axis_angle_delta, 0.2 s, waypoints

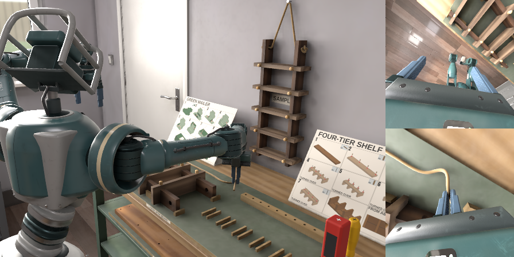R 603 -317 58, 1 0 -100, 29 -96 0, 6. L 408 254 356, 0 0 -100, 0 -100 0, 110. Base. Camera -585 -759 643, 84 45 -28, 47 -88 0

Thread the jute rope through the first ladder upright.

right position: -0.4 1.2 0.0; rotation: 0.03 -0.02 -1.00 14.0; gripper: 0.0
left position: 0.0 0.0 0.0
base: 0.0 0.0 0.0
